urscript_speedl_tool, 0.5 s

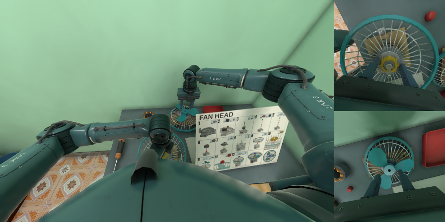R 113 464 456, 1 100 1, 100 -1 7, 48. L -20 485 187, 0 100 0, 44 0 90, 58. Base. Head -8 48. Camera 1370, 0 74 67, 100 0 0

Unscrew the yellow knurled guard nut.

speedl(in_tool([0.000, 0.000, 0.000, 0.00, 0.00, 0.00]), a=5) # right
rq_move(145) # right
speedl(in_tool([0.001, 0.002, 0.000, -0.02, 0.01, 2.11]), a=5) # left
rq_move(120) # left
set_base([0.000, 0.000, 0.000])
set_head([0.00, 0.00])
